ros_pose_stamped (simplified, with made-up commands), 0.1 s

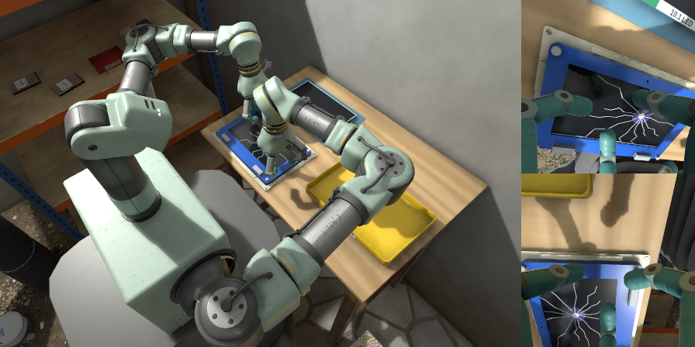R 371 85 878, 0 0 -100, -89 46 0, 44, tips 0 -37 138, 23 13 133, -23 13 133. L 448 261 880, 0 -18 -98, 79 -60 11, 44, tips 0 37 139, 23 -14 133, -23 -14 133. Base. Camera 32 -373 1644, 30 49 -82, 79 -61 -8
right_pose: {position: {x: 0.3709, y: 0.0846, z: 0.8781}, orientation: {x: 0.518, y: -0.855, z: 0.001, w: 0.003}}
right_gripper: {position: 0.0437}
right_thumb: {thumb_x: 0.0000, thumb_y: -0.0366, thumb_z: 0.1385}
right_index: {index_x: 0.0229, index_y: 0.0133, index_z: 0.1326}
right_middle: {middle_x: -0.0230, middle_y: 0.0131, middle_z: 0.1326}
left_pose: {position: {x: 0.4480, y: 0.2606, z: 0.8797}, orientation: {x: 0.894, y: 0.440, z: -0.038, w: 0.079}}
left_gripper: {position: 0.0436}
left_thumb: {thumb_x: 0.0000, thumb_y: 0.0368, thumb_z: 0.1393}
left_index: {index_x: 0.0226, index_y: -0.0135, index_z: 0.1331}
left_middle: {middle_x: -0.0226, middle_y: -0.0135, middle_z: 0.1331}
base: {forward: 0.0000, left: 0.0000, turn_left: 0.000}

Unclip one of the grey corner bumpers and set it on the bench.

right_pose: {position: {x: 0.3710, y: 0.0844, z: 0.8782}, orientation: {x: 0.517, y: -0.856, z: 0.001, w: 0.002}}
right_gripper: {position: 0.0291}
right_thumb: {thumb_x: 0.0000, thumb_y: -0.0266, thumb_z: 0.1324}
right_index: {index_x: 0.0189, index_y: 0.0103, index_z: 0.1326}
right_middle: {middle_x: -0.0190, middle_y: 0.0111, middle_z: 0.1326}
left_pose: {position: {x: 0.4475, y: 0.2605, z: 0.8802}, orientation: {x: 0.893, y: 0.440, z: -0.039, w: 0.079}}
left_gripper: {position: 0.0315}
left_thumb: {thumb_x: 0.0000, thumb_y: 0.0268, thumb_z: 0.1323}
left_index: {index_x: 0.0176, index_y: -0.0105, index_z: 0.1321}
left_middle: {middle_x: -0.0176, middle_y: -0.0105, middle_z: 0.1321}
